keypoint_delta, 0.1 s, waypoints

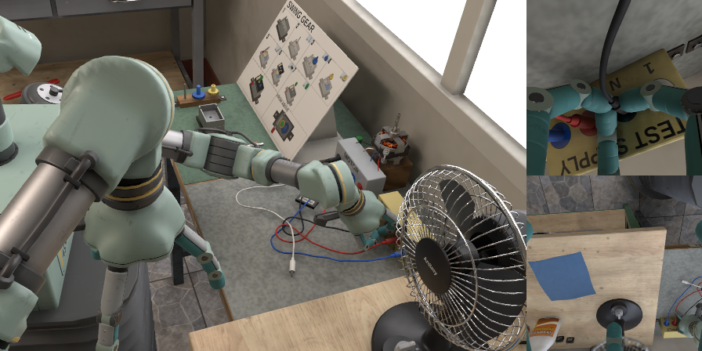R -98 484 367, -1 100 0, 24 0 97, 142, tips 0 -82 147, 71 41 147, -71 41 147. L 313 842 828, 58 77 27, -41 -1 91, 5, tips 0 13 133, 10 -4 132, 0 -8 131. Camera 881, 4 65 76, 100 -7 0

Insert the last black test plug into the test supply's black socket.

R502500501502501499501501500 L502499503504499495500499505t500492493i490504492m501504492
